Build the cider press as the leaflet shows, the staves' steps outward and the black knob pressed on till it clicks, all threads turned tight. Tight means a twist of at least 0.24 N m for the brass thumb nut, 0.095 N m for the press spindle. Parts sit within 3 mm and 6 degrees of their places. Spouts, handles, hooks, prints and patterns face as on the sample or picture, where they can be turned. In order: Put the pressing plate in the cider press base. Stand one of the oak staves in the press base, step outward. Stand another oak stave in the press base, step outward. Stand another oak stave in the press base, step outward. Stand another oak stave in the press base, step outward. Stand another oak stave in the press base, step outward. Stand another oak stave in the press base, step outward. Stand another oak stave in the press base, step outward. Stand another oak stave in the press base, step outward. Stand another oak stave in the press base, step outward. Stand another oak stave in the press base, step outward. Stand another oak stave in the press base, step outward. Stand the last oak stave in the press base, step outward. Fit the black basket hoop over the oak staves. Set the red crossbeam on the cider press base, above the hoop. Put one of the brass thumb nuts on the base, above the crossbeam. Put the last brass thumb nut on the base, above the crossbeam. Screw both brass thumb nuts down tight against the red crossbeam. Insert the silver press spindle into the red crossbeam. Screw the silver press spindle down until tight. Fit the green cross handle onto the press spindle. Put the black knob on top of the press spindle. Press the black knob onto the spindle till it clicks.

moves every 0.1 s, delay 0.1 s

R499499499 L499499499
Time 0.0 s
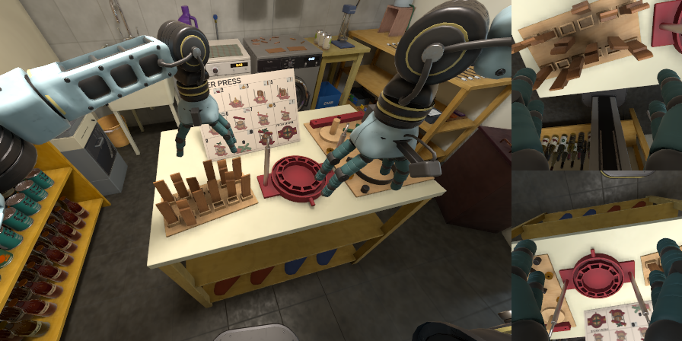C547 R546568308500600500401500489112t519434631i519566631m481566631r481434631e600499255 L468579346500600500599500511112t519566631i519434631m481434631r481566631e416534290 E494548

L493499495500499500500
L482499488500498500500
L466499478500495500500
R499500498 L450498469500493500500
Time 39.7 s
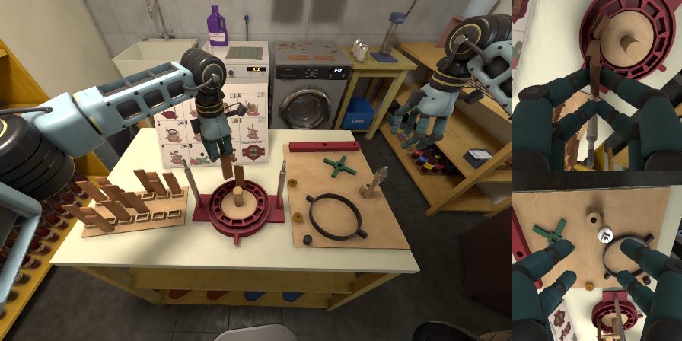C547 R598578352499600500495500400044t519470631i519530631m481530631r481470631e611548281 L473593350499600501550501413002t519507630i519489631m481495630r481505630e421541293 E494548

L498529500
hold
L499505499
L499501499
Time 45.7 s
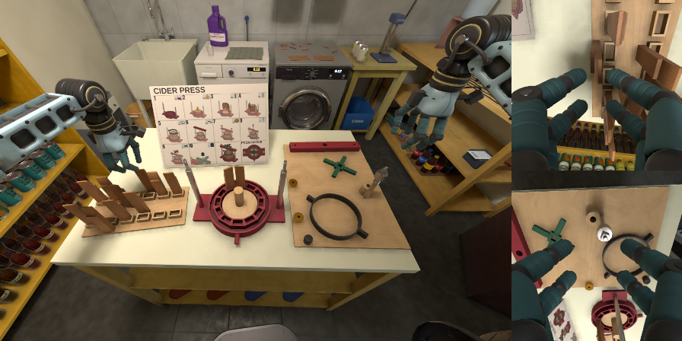C547 R598578353499600500495500400044t519470631i519530631m481530631r481470631e612548281 L403606354500600501513500401019t519517631i519483631m481483631r481518631e393550278 E494548

hold
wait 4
L501499499
hold
hold
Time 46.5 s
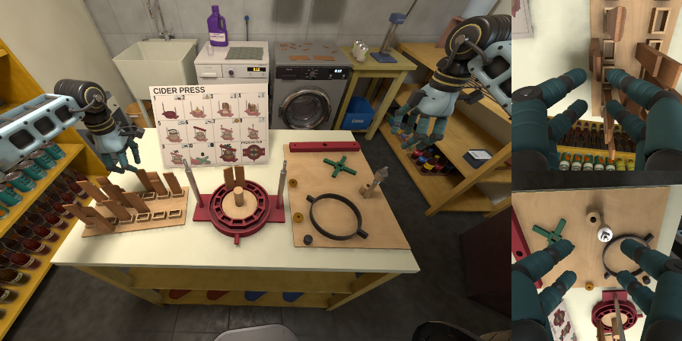C547 R598578352499600500495500400044t519470631i519530631m481530631r481470631e612548281 L402606354500600500513500401019t519517631i519483631m481483631r481518631e392550277 E494548

hold
hold
L499508498501499500500
L499516498t500496501i500505500m500506500r500494500
L498523498
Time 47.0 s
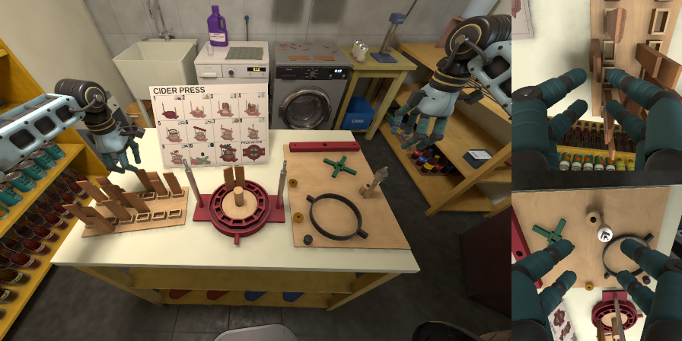C547 R598578352499600500495500400044t519470631i519530631m481530631r481470631e612548281 L403606354500600500513500401019t519517631i519483631m481483631r481518631e392550277 E494548

L499522498t500495500i500505500m500506500r500494500
L499516499t500494500i500505500m500506500r500494500
Lt500494500i500505500m500506500r500494500
L500502499t500494500i500505500m500506500r500494500
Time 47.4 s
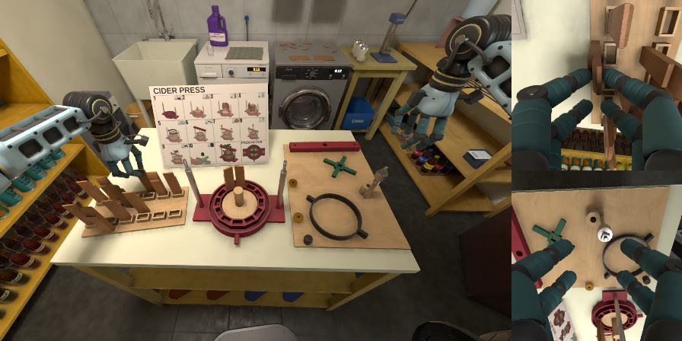C547 R598578352499600500495500400044t519470631i519530631m481530631r481470631e612548281 L402613354500600501514501401008t519512631i519488631m481489632r481511631e392552277 E494548

Lt500498499i500503499m500502499r500498499
Lt500493496i500512495m500509495r500491495
Lt500487493i500521489m500518490r500483490
Lt500484492i500525486m500522487r500478487
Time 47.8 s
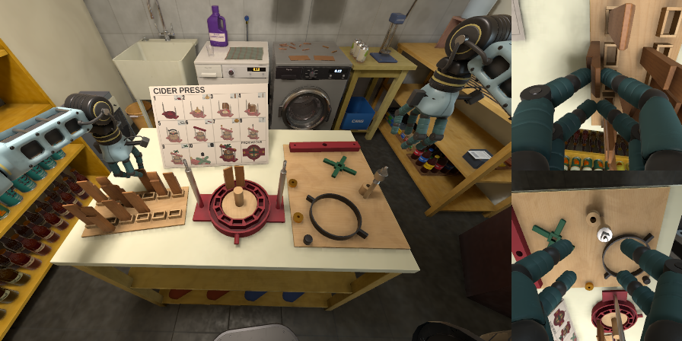C547 R598578353499600500495500400044t519470631i519530631m481530631r481470631e612548281 L402614354500600501514501401005t519509632i519489632m481493631r481507631e392553277 E494548

L500497498
L500486498
L501471498500499500500
L506452500500497500500e504479503
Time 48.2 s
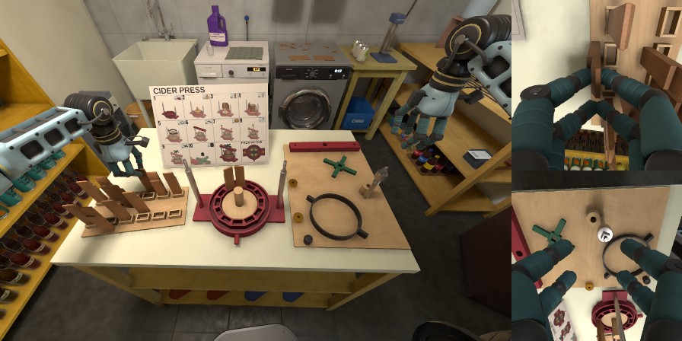C547 R598578352499600500495499400044t519470631i519530631m481530631r481470631e612548281 L402613354500600501514501401002t519508631i519490631m481495630r481505630e392552277 E494548

L515441501500494500500
L537449505500487500500
L558468509500479500500
L575488512500473500500
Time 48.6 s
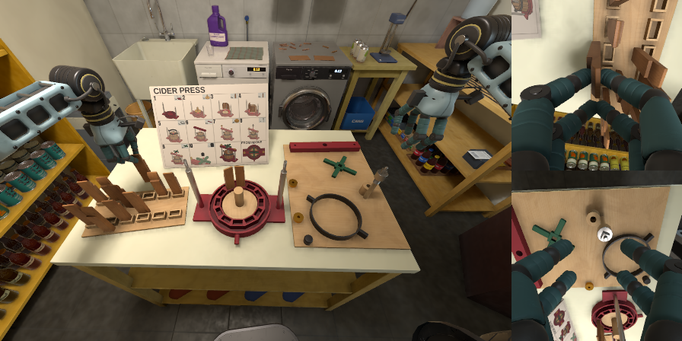C547 R598578352500600500495500400044t519470631i519530631m481530631r481470631e612548281 L407597355500600501520501402002t519508631i519490631m481495630r481505630e394546278 E494548

L582500513500471500500
L584506509501470500500
L583508504501469500500
L582508494501469500500
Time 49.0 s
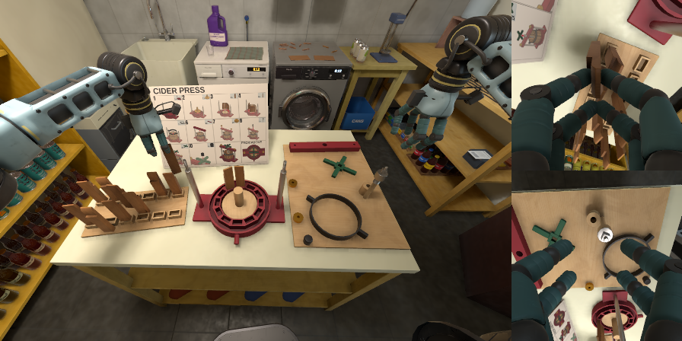C547 R598578352499600499495499400044t519470631i519530631m481530631r481470631e612548281 L432595359499600501549501413002t519508631i519490631m481495630r481505630e405544286 E494548

L579508482501469499500
L569507464501472499500e512500505
L557508452501475499500e500499500
L537513455501482499500
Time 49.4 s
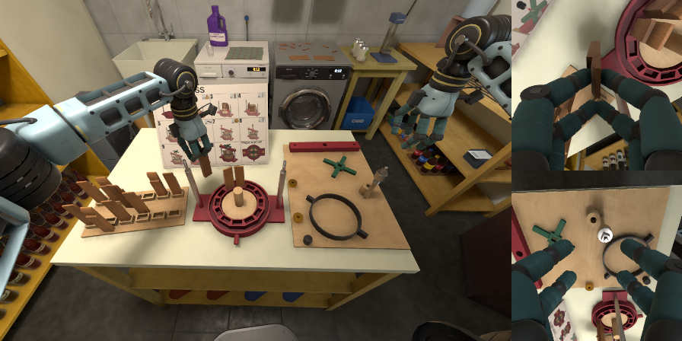C547 R598578352499600500495499400044t519470631i519530631m481530631r481470631e611548281 L458597355498600501576502435002t519508631i519490631m481495630r481505630e415545291 E494548

L521518468500489499500
L508516483
hold
hold
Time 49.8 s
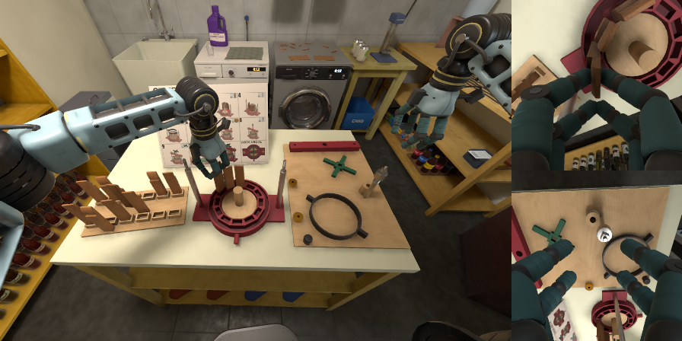C547 R598577353499600500495500400044t519470631i519530631m481530631r481470631e611548281 L469602344498600502585503448002t519508631i519490631m481495630r481505630e413545291 E494548

hold
hold
hold
L499499499
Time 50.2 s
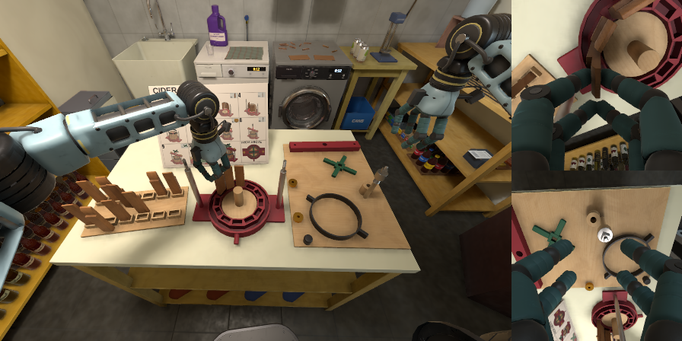C547 R598578352499600500495500400044t519470631i519530631m481530631r481470631e611548281 L469603343498600501586502448002t519508631i519490631m481495630r481505630e413546290 E494548

hold
L499499500
L498499499
hold
hold
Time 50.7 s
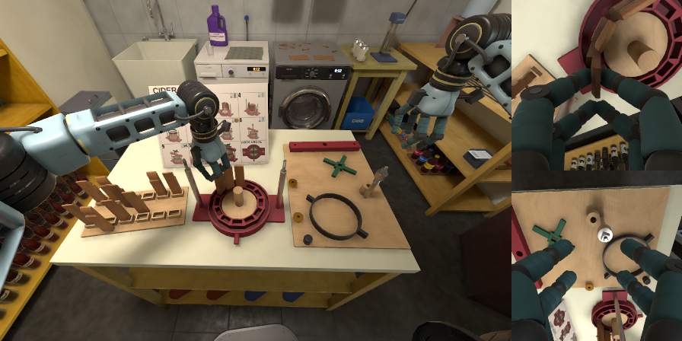C547 R598578352499600500495499400044t519470631i519530631m481530631r481470631e611548281 L469603343498600501586502448002t519508631i519490631m481495630r481505630e413546290 E494548

hold
L499500499
L499502499
L498504498
L498506498
